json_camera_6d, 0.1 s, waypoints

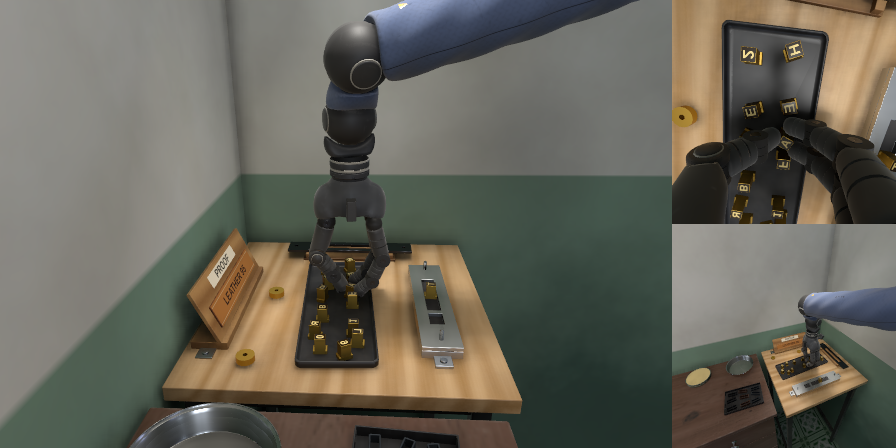R 23 92 784, 2 93 36, 100 -2 2, 4, tips 0 -15 176, 15 9 177, -15 15 178. Base. Camera 406, -1 -93 -36
{"arm": {"position": [0.023, 0.092, 0.784], "rotation": [-0.027, -0.362, 0.932, 1.000, -0.025, 0.020], "gripper": 0.004, "thumb": [0.000, -0.015, 0.176], "index": [0.015, 0.009, 0.177], "middle": [-0.015, 0.015, 0.178]}, "base": [0.000, 0.000, 0.000]}

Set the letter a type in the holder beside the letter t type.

{"arm": {"position": [0.024, 0.070, 0.776], "rotation": [-0.033, -0.359, 0.933, 0.999, -0.026, 0.026], "gripper": 0.000, "thumb": [0.000, -0.011, 0.175], "index": [0.015, 0.009, 0.177], "middle": [-0.015, 0.010, 0.177]}, "base": [0.000, 0.000, -0.001]}
